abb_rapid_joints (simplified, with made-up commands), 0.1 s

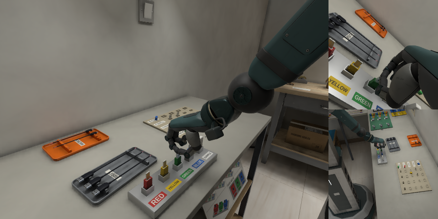R joints 96 11 136 -10 1, 31 -458 56, 0 -11 -99, -10 -99 11, 0, tips 17 41 104, 20 51 105, 7 44 68. Torso joints 518. Base. Camera 383 -248 328, -75 -56 -35, -61 79 5
MoveAbsJ [95.5,10.8,136.3,-10.4,0.6], v10, fine, tool0;
g_MoveTo 0.0;
Set_thumb [17.3,40.6,103.7];
Set_index [19.6,51.2,104.9];
Set_middle [6.9,43.9,68.2];
Set_torso [517.5];
Set_base [0.0,0.0,0.0];

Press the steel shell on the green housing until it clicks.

MoveAbsJ [95.5,12.3,136.5,-11.3,0.5], v80, fine, tool0;
Set_thumb [20.3,58.6,93.7];
Set_index [23.5,32.9,93.6];
Set_middle [6.9,43.9,65.2];
Set_torso [516.1];
Set_base [0.1,0.0,0.0];
